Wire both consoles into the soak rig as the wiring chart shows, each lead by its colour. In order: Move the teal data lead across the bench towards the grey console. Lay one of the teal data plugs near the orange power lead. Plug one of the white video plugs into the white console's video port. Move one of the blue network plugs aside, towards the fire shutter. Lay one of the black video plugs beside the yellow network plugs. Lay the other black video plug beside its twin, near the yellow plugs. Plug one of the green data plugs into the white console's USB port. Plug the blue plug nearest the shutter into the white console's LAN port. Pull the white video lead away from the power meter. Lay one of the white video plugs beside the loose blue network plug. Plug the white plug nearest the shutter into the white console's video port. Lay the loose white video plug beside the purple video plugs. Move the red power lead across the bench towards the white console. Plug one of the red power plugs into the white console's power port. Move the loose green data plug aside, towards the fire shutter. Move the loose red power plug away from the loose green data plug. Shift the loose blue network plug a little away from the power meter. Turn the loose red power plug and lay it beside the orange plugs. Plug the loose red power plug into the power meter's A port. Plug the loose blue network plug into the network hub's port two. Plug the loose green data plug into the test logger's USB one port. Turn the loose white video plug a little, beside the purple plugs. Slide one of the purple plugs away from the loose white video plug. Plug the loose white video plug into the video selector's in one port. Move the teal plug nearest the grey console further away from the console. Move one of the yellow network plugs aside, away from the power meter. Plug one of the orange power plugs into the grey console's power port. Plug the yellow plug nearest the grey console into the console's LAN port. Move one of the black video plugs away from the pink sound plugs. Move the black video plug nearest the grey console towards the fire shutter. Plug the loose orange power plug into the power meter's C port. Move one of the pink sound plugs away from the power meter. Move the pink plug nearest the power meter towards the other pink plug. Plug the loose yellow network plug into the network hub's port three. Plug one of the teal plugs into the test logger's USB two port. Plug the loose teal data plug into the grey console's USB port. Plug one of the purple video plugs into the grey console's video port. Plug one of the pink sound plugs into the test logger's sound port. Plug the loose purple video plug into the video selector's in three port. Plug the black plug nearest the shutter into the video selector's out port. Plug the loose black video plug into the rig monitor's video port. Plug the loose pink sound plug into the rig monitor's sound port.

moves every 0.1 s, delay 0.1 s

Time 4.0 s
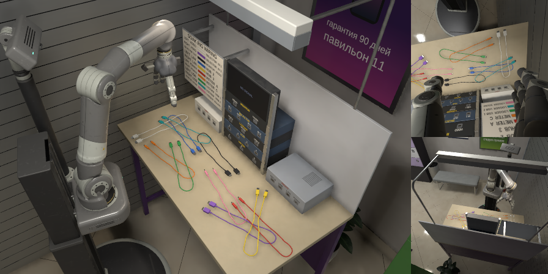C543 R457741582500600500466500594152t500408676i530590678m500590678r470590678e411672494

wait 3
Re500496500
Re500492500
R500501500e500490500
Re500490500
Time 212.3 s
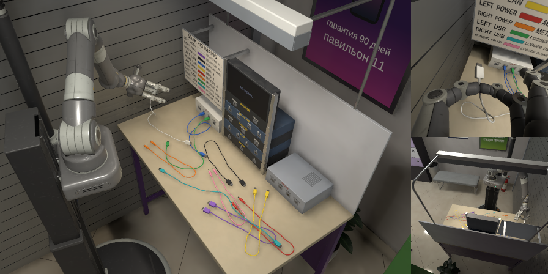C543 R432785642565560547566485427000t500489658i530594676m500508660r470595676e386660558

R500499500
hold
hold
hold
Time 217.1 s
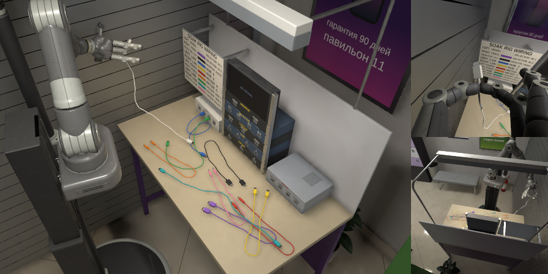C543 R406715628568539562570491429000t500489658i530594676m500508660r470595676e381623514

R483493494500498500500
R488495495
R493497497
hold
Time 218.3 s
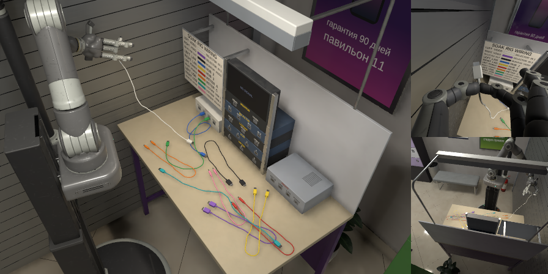C543 R397711625566540564572490431000t500489658i530594676m500508660r470595676e380621510

R495483497
R495482497
R495482497
R496483498
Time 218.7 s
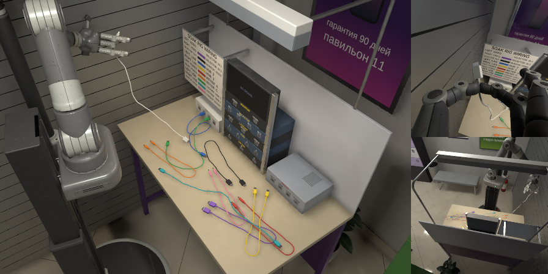C543 R395704624566540564572491431000t500489658i530594676m500508660r470595676e381620505

R496484498
R496487498
R497490498
hold
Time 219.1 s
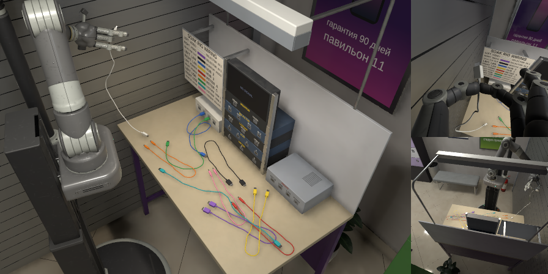C543 R394697623566540564572491431000t500489658i530594676m500508660r470595676e382619502

hold
hold
hold
hold
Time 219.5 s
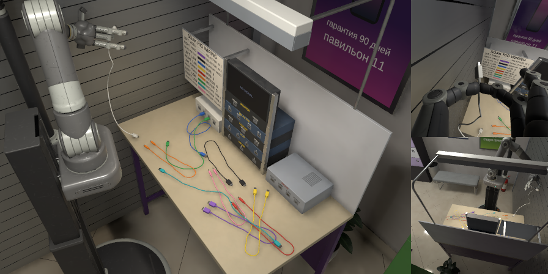C543 R393696623566540564572491431000t500489658i530594676m500508660r470595676e382618501

hold
hold
hold
R500499500
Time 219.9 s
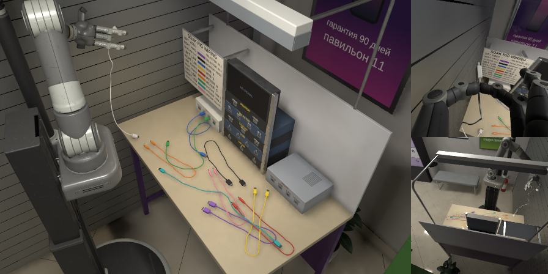C543 R393696623566540564572491431000t500489658i530594676m500508660r470595676e382618501

hold
hold
hold
hold
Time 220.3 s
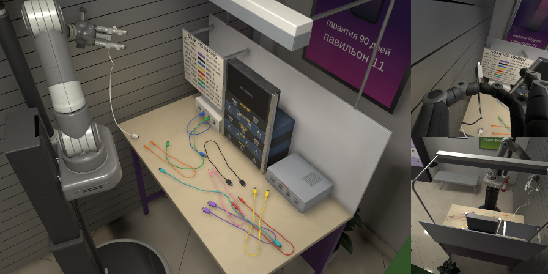C543 R393696623566540564572491431000t500489658i530594676m500508660r470595676e382618501

hold
hold
hold
hold
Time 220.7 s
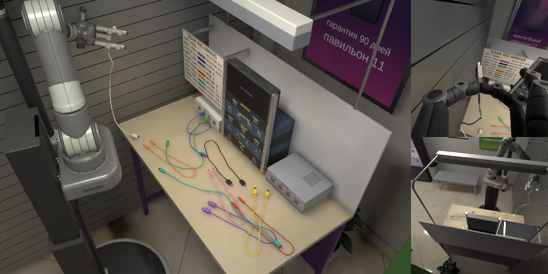C543 R393696623566540564572491431000t500489658i530594676m500508660r470595676e382618501

R510500503
R521501506500502500500
R532502510500503500500
R537503512500504500500
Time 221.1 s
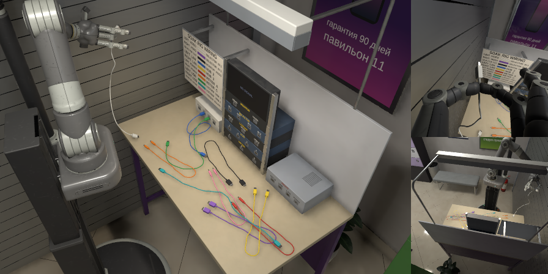C543 R398696625567540563571490430000t500489658i530594676m500508660r470595676e383618502

R541503513500505500500
R541505513500505500500
R542507513500504500500
R542507513500505500500
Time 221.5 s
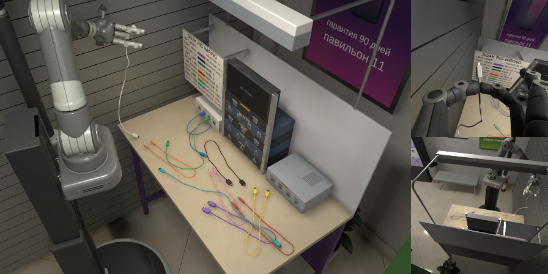C543 R415698630571540557566490425000t500489658i530594676m500508660r470595676e385620507

R541509513500505500500e502508519
R540511513500505500500
R538514513500506500500
R539516512500506500500
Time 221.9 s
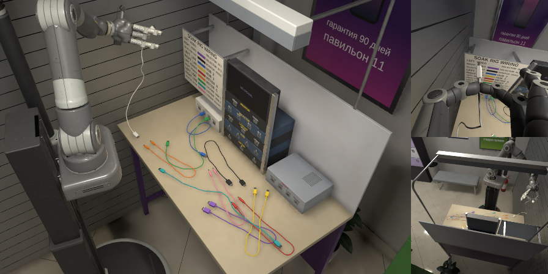C543 R434702636575541551560490420000t500489658i530594676m500508660r470595676e387623516

R538519512500506500500
R536522511500507501500
R534525510500507501500
R532528509499508501500
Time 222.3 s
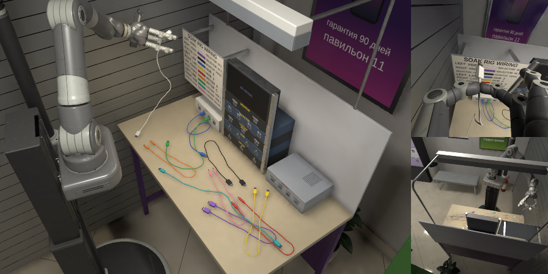C543 R451711641580542543551490414000t500489658i530594676m500508660r470595676e390630528

R528532507499508501500
R525535505499509501500
R522537501499510502500
R520539497499510503500
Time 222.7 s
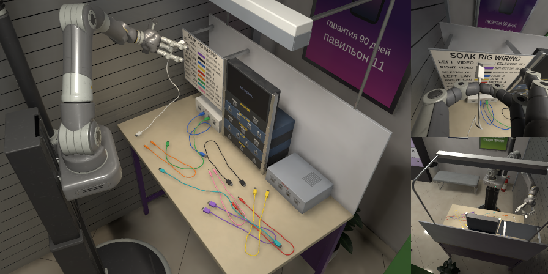C543 R464725645584544531539489409000t500489658i530594676m500508660r470595676e393640541

R518539494498510503500
R516539491498510503500
R513537490499510503500
R511534489499510503500
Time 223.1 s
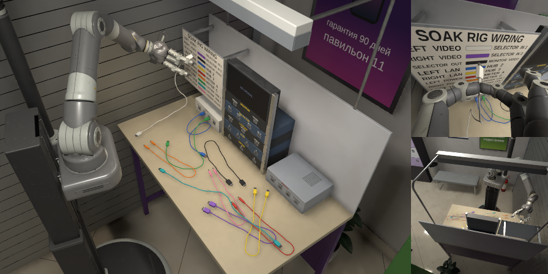C543 R472742642586548516524488404000t500489658i530594676m500508660r470595676e396652552

R509528490499509503500
R507521492499506502500
R503511496499503501500
hold
